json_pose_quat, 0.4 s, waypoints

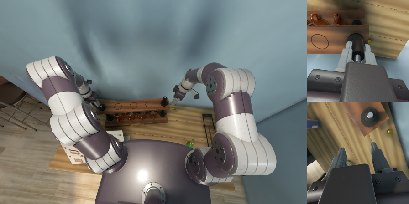R 435 -90 358, -2 27 -96, 96 -28 -10, 54. L 376 441 318, 0 0 -100, 2 100 0, 26. Base. Camera 12 8 973, 54 5 -84, 9 -100 0
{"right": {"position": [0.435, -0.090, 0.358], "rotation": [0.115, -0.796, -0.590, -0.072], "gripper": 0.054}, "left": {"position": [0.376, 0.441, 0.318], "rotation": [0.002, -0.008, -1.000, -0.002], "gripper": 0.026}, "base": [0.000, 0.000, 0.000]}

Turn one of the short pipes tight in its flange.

{"right": {"position": [0.463, -0.062, 0.358], "rotation": [0.060, -0.582, -0.808, -0.062]}, "left": {"position": [0.376, 0.440, 0.319], "rotation": [0.000, -0.007, -1.000, -0.005], "gripper": 0.013}, "base": [0.000, 0.000, -0.001]}
